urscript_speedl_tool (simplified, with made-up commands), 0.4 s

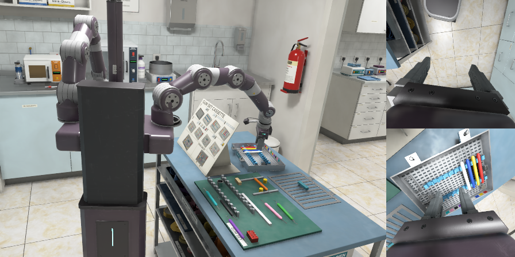R 392 672 1562, 0 96 28, 3 -28 96, 40. L -439 577 1591, 0 100 0, -100 0 -7, 94. Base. Camera 776, 2 36 93, 100 -7 0

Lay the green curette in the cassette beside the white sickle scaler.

right: speedl(in_tool([-0.043, -0.228, -0.071, 0.07, -0.17, 0.62]), a=5)
right: rq_move(146)
left: speedl(in_tool([0.000, 0.000, 0.000, 0.00, 0.00, 0.00]), a=5)
left: rq_move(0)
set_base([0.000, 0.000, 0.000])
